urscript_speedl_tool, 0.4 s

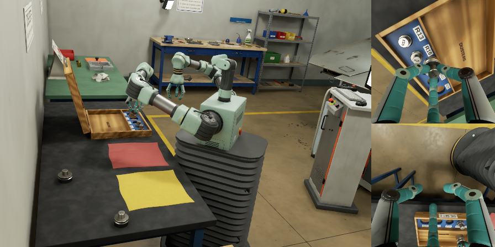R -1 610 2037, 0 100 0, -12 0 -99, 50, tips 0 -33 147, 28 16 146, -29 17 147. L -231 638 1782, -21 98 1, -89 -18 -42, 17, tips 0 17 145, 13 -8 145, -16 -8 146. Base. Camera 761, 4 36 93, 99 -10 0

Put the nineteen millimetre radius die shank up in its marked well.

speedl(in_tool([0.000, -0.001, 0.000, 0.00, 0.00, 0.00]), a=5) # right
rq_move(166) # right
set_thumb([0.000, 0.000, 0.000]) # right
set_index([0.000, 0.000, 0.000]) # right
set_middle([0.000, 0.000, 0.000]) # right
speedl(in_tool([-0.054, -0.054, 0.063, 0.01, -0.01, 0.08]), a=5) # left
rq_move(230) # left
set_thumb([-0.001, 0.003, 0.001]) # left
set_index([0.007, -0.002, 0.005]) # left
set_middle([-0.002, 0.000, 0.001]) # left
set_base([0.000, 0.000, 0.000])
